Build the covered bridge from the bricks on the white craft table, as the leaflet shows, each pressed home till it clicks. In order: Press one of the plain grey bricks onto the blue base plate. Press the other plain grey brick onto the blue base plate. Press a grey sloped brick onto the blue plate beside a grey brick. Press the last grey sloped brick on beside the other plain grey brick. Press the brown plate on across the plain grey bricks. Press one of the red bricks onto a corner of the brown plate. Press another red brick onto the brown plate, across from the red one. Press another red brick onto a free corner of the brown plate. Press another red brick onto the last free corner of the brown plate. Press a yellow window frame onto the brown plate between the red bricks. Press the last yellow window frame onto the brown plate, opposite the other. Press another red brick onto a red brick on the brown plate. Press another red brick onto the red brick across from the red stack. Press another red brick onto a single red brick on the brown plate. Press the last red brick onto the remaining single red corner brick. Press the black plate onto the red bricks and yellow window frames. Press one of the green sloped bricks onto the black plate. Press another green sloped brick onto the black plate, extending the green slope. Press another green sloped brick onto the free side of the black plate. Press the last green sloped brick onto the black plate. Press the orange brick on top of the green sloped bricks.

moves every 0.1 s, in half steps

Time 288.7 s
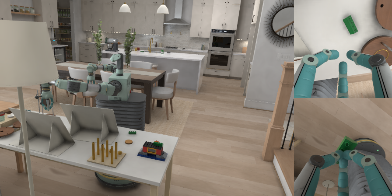C517 R349670883500600500595500469000t500493647i506504647m494504647e412616915 L304665689501600500400501503018t500517646i515491646m485491647e367610661

L438634471499498502500
L453614478
L469592486
L484558492
hold
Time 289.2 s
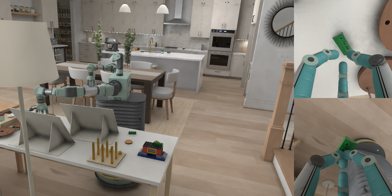C517 R349670883500600500595500469000t500493647i506504647m494504647e412616915 L293690684501600500400501502018t500517646i515491646m485491647e361622666

hold
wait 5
L503496499
hold
hold
L503514499502500501500
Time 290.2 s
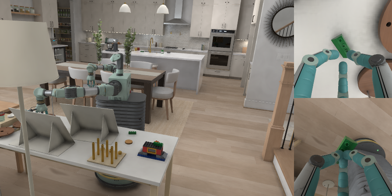C517 R349670883500600500595500469000t500493647i506504647m494504647e412616915 L293691684500600500400500502018t500517646i515491646m485491647e361623666

L503530499
L503542499
L503538499
L503526499
hold
